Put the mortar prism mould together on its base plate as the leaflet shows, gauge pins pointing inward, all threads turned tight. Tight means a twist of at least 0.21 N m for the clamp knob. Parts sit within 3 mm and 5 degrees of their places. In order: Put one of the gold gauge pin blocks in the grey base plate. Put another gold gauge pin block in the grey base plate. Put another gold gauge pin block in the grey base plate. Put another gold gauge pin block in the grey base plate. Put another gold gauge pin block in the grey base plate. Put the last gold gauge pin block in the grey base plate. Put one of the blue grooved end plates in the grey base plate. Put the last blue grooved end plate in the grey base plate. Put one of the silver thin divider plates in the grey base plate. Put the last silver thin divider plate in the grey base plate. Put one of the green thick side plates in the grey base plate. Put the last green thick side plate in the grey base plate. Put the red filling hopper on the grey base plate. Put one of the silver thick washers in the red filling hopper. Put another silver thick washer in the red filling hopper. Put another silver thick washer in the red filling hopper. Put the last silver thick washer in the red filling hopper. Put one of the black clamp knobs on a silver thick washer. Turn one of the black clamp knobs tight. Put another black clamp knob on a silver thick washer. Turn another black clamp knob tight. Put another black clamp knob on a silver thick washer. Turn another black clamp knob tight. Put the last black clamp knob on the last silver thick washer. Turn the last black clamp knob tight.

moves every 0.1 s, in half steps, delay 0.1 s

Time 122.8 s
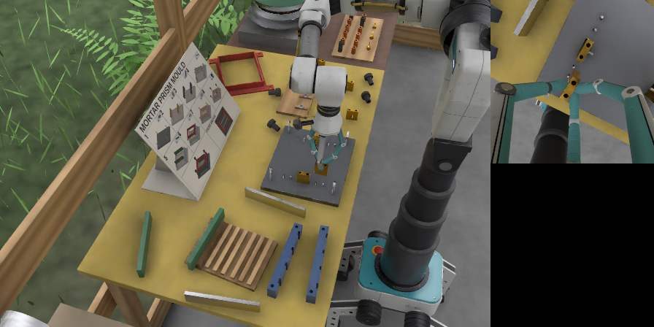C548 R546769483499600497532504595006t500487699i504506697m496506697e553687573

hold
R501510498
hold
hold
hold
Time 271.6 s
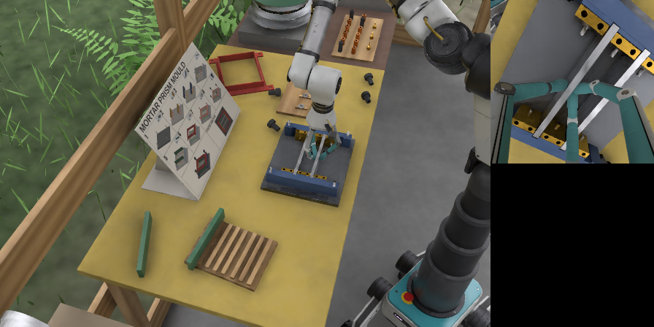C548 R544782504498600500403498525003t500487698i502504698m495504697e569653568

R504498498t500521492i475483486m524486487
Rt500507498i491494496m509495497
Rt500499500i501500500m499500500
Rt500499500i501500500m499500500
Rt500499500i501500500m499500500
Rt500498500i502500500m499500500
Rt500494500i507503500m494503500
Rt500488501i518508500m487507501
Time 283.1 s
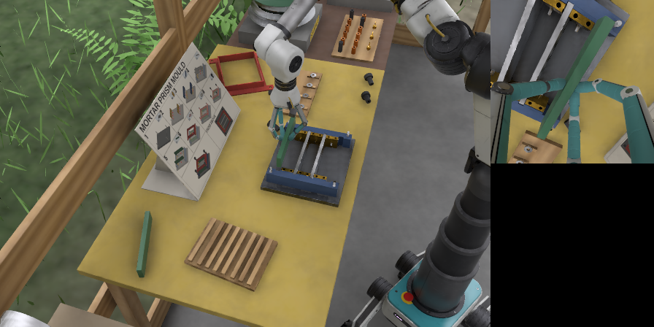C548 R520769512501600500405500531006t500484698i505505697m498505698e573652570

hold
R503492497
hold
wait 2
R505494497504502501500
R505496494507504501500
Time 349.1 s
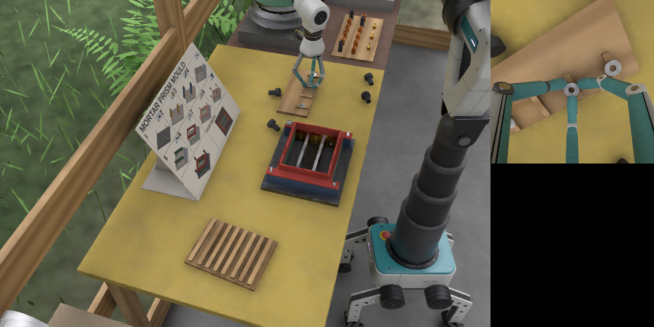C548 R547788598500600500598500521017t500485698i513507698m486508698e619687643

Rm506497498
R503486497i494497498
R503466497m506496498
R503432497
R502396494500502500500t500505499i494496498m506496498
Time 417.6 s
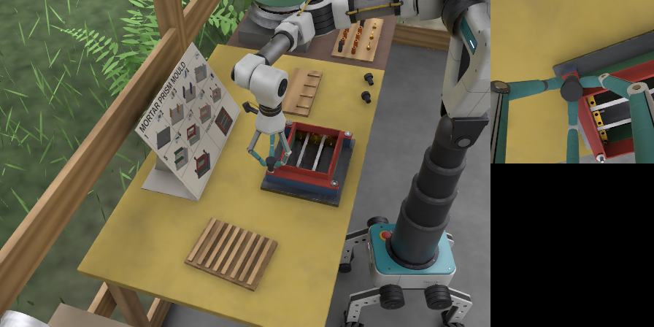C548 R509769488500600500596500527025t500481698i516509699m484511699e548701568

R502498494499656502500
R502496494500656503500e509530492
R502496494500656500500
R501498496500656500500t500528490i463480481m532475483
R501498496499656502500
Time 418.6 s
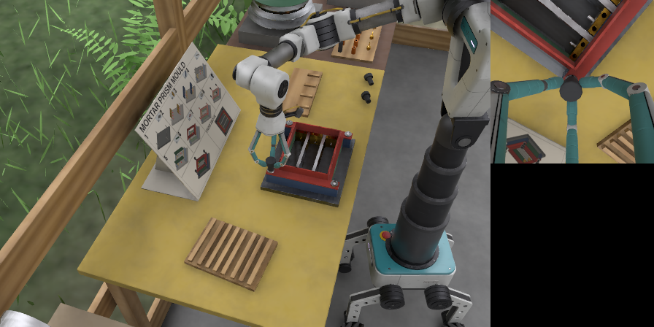C548 R509769488500600501476500403024t500480698i515508699m483509699e551711565

Rt500520494i475485489m522481490
hold
Rt500515495i481489492m517486492
Rt500505499i494496498m506495498
Rt500499500i501500500m500501500
Ri501501500m499501500
R501498498t500498500i501501500m499501500
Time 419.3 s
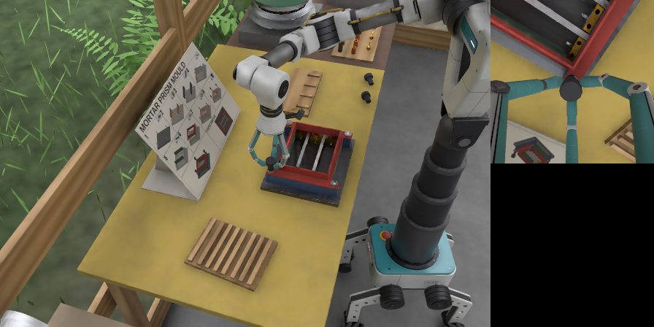C548 R509769488499600501470501404029t500478699i517509699m482510699e551711565

Rt500498500i501501500m498500500
Rt500497500i503501500m497501500
Rt500499500
Ri504502500m498502500
Rt500499500i503502500m498501500
R503498497500492500500i502502500m499501500
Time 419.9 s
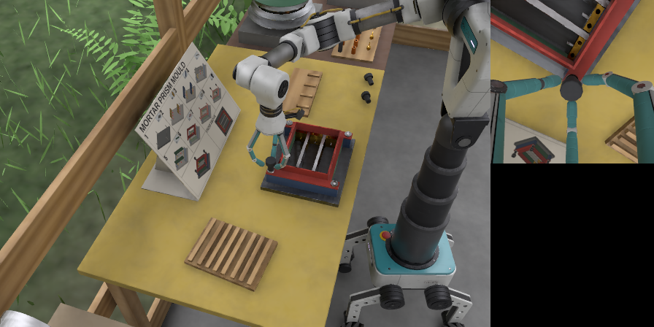C548 R509769488499600501470501404037t500476699i522512699m478512699e551711565

R503498497500450500500t500498500m499501500
R503498500500404500500
R503498500501368498500
R501498498501354498500
R503498497501348498500
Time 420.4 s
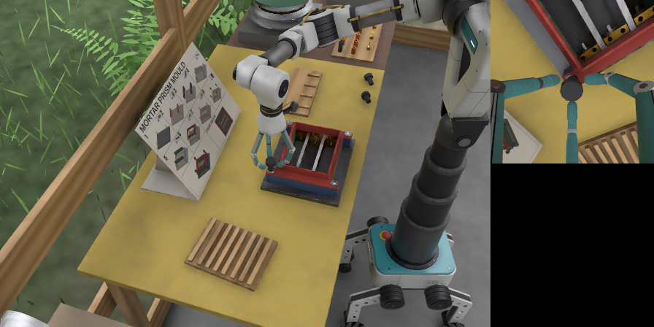C548 R509769488499600501523501403040t500473699i523513699m477513699e550709566

R503498497498346499500
R501498498498346499500
R501498498500346500500
R501498498501346498500
R501498498500346500500e495484503
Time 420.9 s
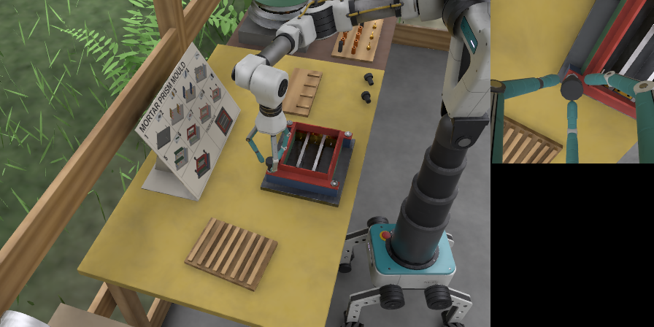C548 R509769488500600500597500476040t500473699i523513699m477513699e548703567

R503498497501346498500
R503498500500346500500
R503496497500346500500
R503498497500346500500
R501498498500346500500
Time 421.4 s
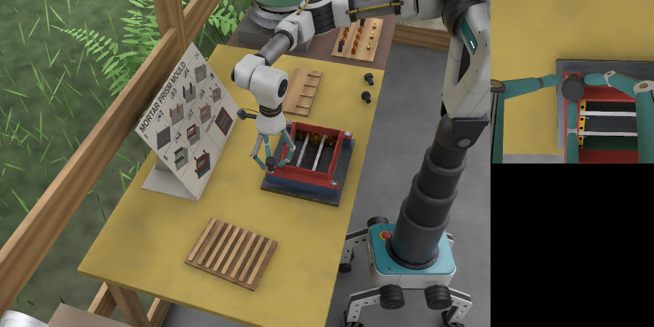C548 R509769488500600500565500576040t500473699i523513699m477513699e547699568

R501498498501346498500
R501498498501346498500
R503496497501346498500
R503498497500346500500
R504498498498346499500
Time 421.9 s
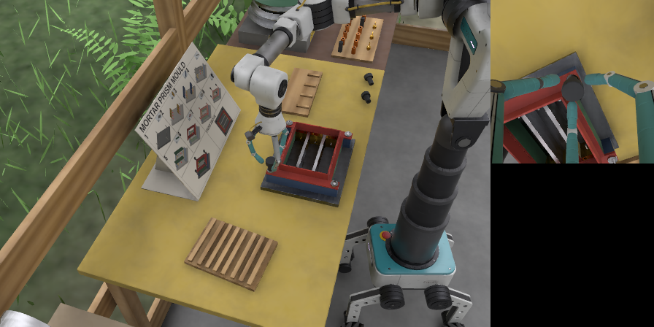C548 R509769488500600501461499592040t500473699i523513699m477513699e546694568

R503498500498346499500
R501498498501346498500
R503498497501346498500
R503498497501346498500
R501498498500346500500
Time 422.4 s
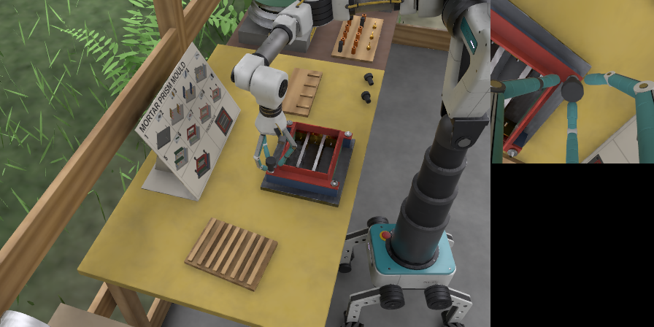C548 R509769488500600501400500507040t500473699i523513699m477513699e545691568

R501498498500352500500t500501500i498499500m502499500
R503498500500394500500t500504500i496498500m504498500
R503498497500442500500i496498500
Rt500504500i496498500m504498500
Rt500504500i496498500m504498500
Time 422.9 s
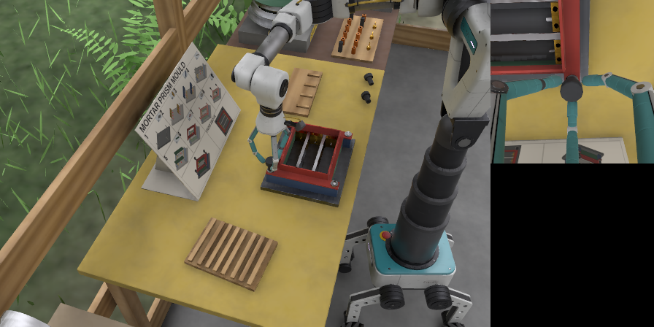C548 R509769488499600500425500434032t500477699i519511699m480511699e545689568

Ri496498500m504498500
Rt500499500i496498500m499500500
Rt500505498i492495497m508495497
Rt500517494i479488491m523487491
Rt500522492i475485488m528484488
R503498500500506500500t500520493i475486489
R503498500500544500500
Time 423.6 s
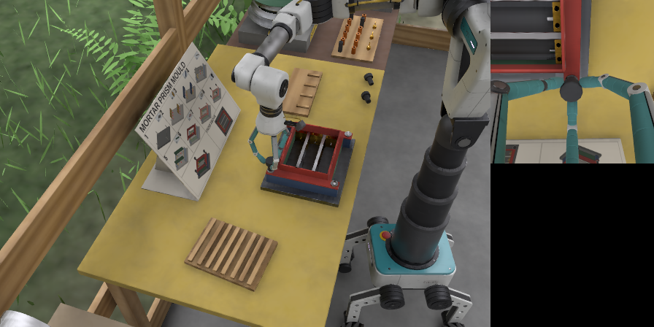C548 R509769488499600500425500434025t500480698i515509699m483510699e545689568

R501498498500588500500t500519494e503514500
R501498498500622500500
R501498498500636500500
R503498500500640500500
R504498498500640500500
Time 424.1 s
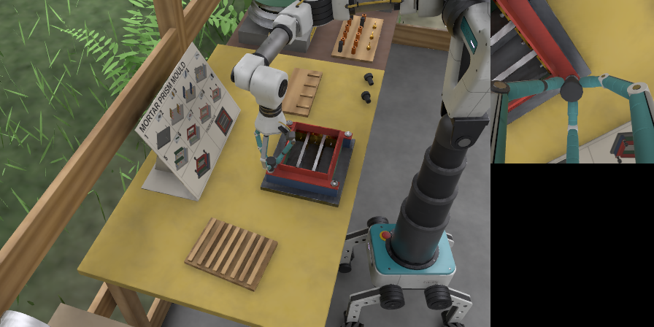C548 R509769488500600500400500496025t500481698i516508699m483511699e546691568

R504498498500642500500i474487489m525483489
R504498498500642500500t500520494i472486488m527481488
R504498498502642501500t500523492i468484485m530479485
R504498498502642501500t500525491i465482483m534477483
R504498498500642500500t500527490i463481482m535476482
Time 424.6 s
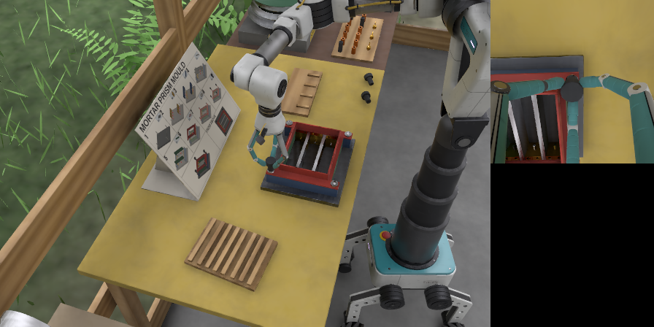C548 R508769488500600501444500583025t500481698i516509699m483511699e546694568

R505498497500642500500
R505498497499642502500e506524502
R505498497499638502500
R505498497500622500500
R505498497500602500500
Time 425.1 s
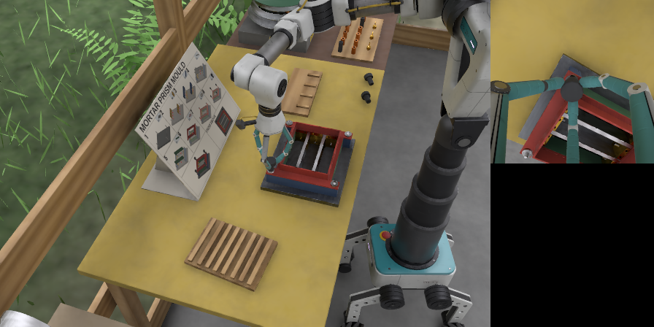C548 R508769488500600500539500592025t500481698i516508699m484511699e547697568

R504498495500588500500
R504498495500580500500i462483481m534475482
R504498495500578500500
R504496495500578500500
R504496495502578501500
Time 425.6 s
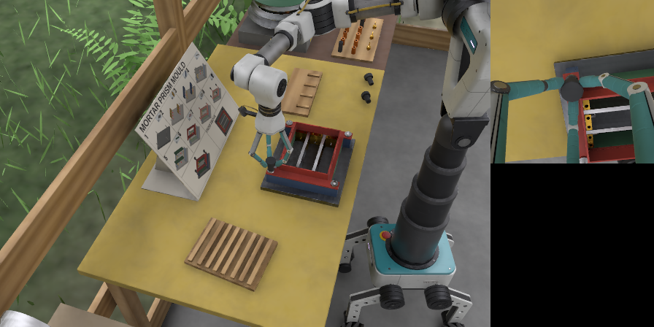C548 R509769488501600500586500551025t500481698i516508699m484511699e547699568

R504498495500574503500
R504498495500554503500i461484481m533474482
Ri460486481m531473482
R503496497500512500500
Rt500527490i458487481m529471483
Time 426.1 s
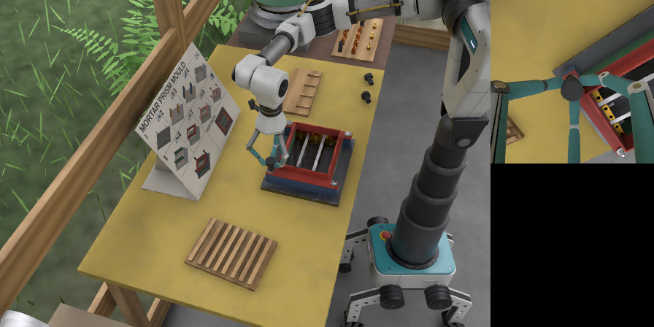C548 R509769488500600500599500514025t500481698i518507699m486512698e548701568

hold
R503496497500502500500
hold
R503496497500510500500i458488481m528470483
R503498497500526500500
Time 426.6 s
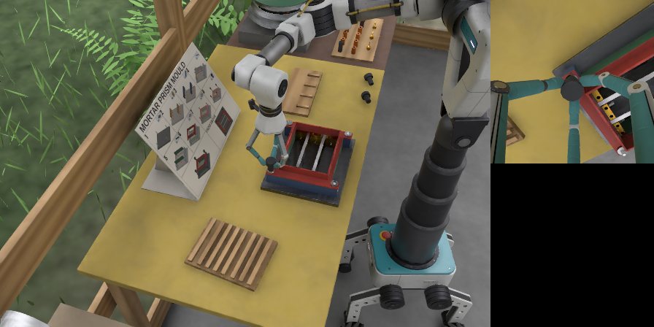C548 R509769488500600500599500513024t500481698i517507699m486512698e548701568

R503498497500542500500
R503496497500550500500
R503496497500544500500i457488481m528469483
hold
Ri457489480m527468482
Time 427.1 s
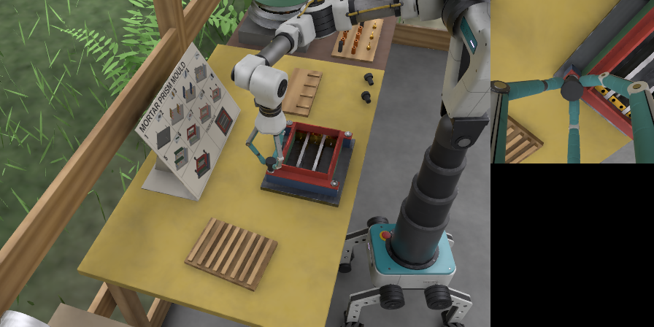C548 R509769488500600500599500487024t500481698i517507699m486512698e548702567

hold
R503498497499504502500
Rt501527490i456490480m527467482
hold
R503496497500506500500t501527490m526466482
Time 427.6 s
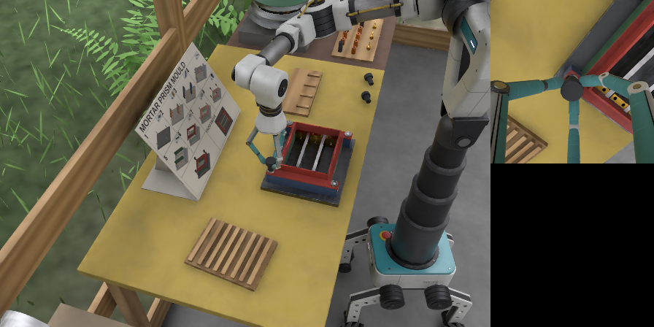C548 R509769488500600500599500484024t500481698i517508699m486511698e548702568

R503496497500520500500
R503496497500536500500
R503496497500546500500
R503496497502550501500t501527490i455491480m526465482
R503496497502538501500
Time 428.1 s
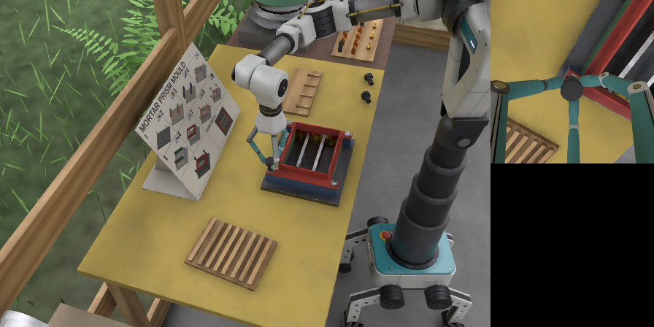C548 R509769488500600500594500467024t500481698i517507699m486511698e548703568

hold
hold
Rt501527490i455493479m524464482
hold
hold
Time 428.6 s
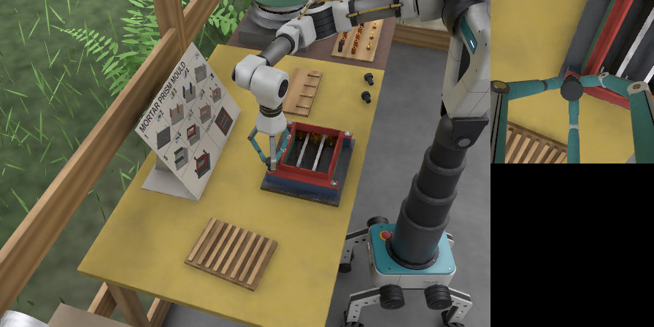C548 R509769488500600500590501456024t500481698i517508699m486511698e548703567

Rt501514496i478493492m515485493
Rt500501500i500500501m501500500
Rt500499500i501501500m499500500
Rt500499500i500501500m498500500
Rt500499500i500501500m498500500
Rt500498500i501501500m497500500
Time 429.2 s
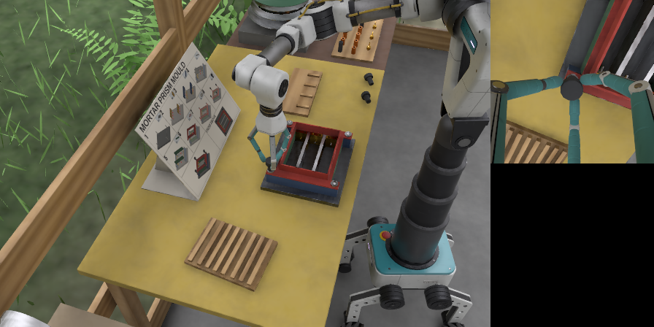C548 R509769488499600500589501455029t500478698i520508699m484513699e548703567

Rt500494500i506505500m493502500
Rt500493501i505505500
Rt500496501m495501501
Rt500500501
Rt500501500i500501500
Rm499500500
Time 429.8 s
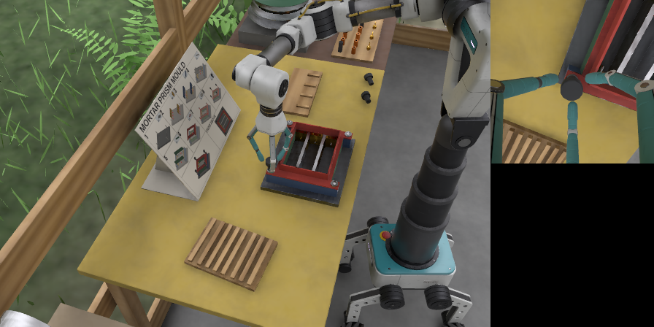C548 R509769488499600500589501455044t500472699i525514700m476514700e548703567

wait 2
R503480500500498500500
R508462506497494500500t500498500i502501500m498501500
R527452530493482499500
R552456559487466500500t500498500
R575472591482448500500
R590490611477436502500
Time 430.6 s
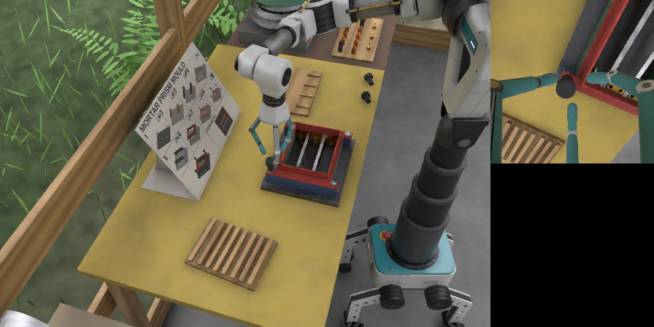C548 R512763492500600497593499463048t500470699i526515700m474515700e549702574

R600502621475430502500
R604506622472428505500
R605508624472428508500
R604510622473428511500
R604510622473428514500
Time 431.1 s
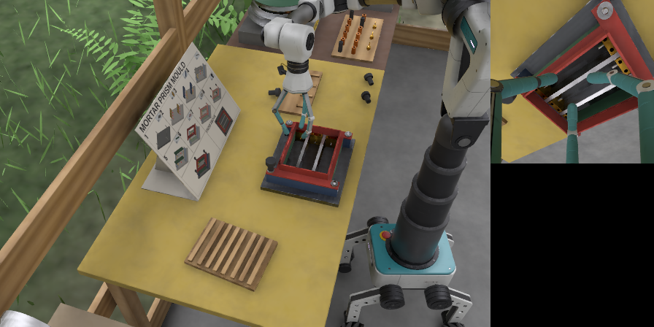C548 R532763515502598479599501510048t500470699i526515700m474515700e569705609

R604510622473428517500
R604510622472430521500
R604508622471430523500
R604508622471432525500
R604508622471434528500
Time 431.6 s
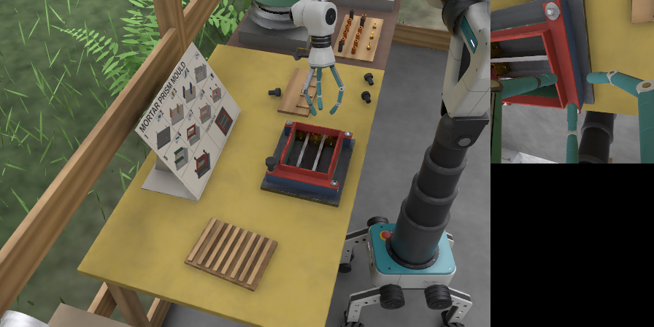C548 R553765540505592461581519556048t500470699i526515700m474516700e605698637

R600510621470436533500
R598510620470438533500
R595510617471440535500
R592510615472442537500e604388493
R592510615471444541500e592416486
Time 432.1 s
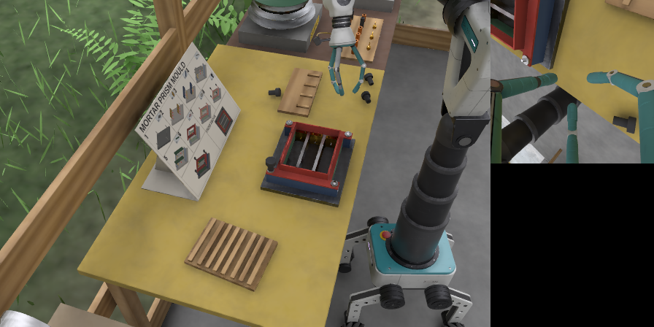C548 R574767565508583445542547577048t500470699i526515700m474516700e639672646

R595512615470446543500e578440484
R586530603474452538500
R569552580479462532500
R544564550486474520500
R524562525493486512500
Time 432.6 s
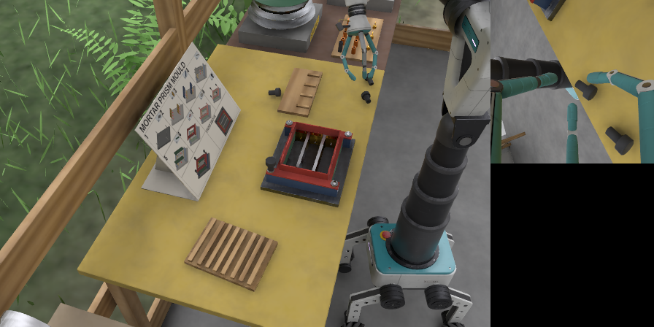C548 R592771587508573432499568573048t500470699i526515700m474515700e653660644

R511544506
R504524501
hold
hold
hold
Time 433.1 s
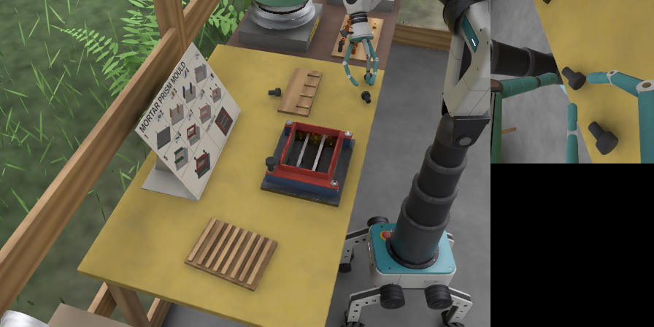C548 R595780590509571430492570570048t500470699i526515700m474516700e651664645

hold
R503508487
R503520477
R505532465
R505536463
R505536463
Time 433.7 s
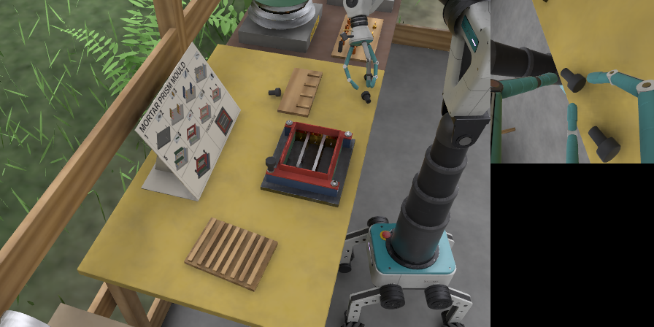C548 R595783587509571430492570571048t500470699i526515700m474516700e650665645

R506530468503500500500
R503520477
hold
hold
hold
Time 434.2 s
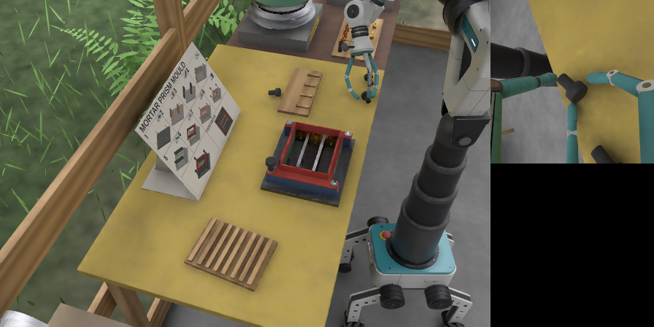C548 R596789582509572431492570571048t500470699i526515700m474515700e647669646

Rt500503500i497499500m503499500
Rt500505500i495498500m505498500
Rm505498500
Rt500505500i496498500m504497500
Rt500505500i496498500m504497500
Rt500505500i496498500m504497500
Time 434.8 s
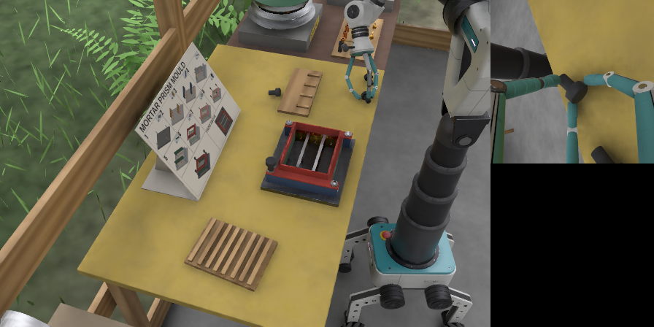C548 R596789582509572431492570571037t500475699i521512699m479512700e647669646

Rt500505500i496498500m505498500
Rt500505500i500501500m500501500
Rt500505500i500501499
Rt500505500
Rt500503499i492495498m508496498
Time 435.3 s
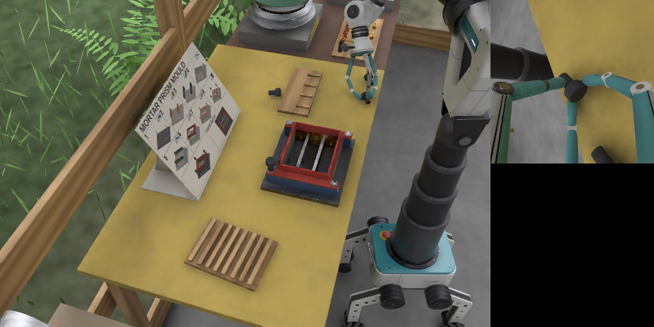C548 R596789582509572431492570571029t500483700i520512700m480511700e647669646

Rt500509496i483490495m517490494
Rt500516493i476486491m525486490
Rt500517493i475487491m526487490
R501496496
R501482496t500514495i475487490
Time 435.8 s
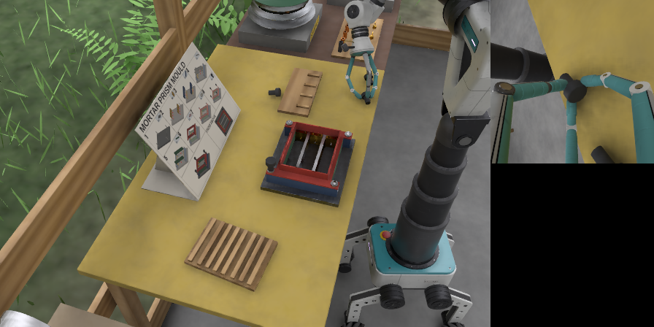C548 R596789582509572431492570571023t500487697i518510699m482509699e647669646

R503468497
R501458498
R501458498
R500468497
hold
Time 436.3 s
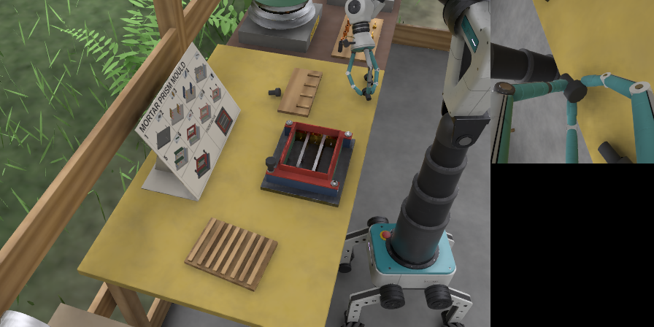C548 R596784582509572431492569571023t500488697i518510699m482510699e649665645

hold
R503496497
hold
Rt500513496i474487490
R494496498505498504500
R481490498514498509500
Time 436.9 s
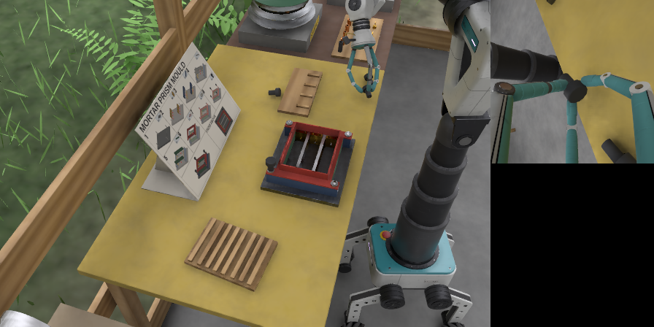C548 R596782582509572431492570571023t500488697i518510699m482509699e650664645

R461482497526494516500
R439474496542490524500
R419466495557484529500
R406462495567482535500
R402462489573478534500
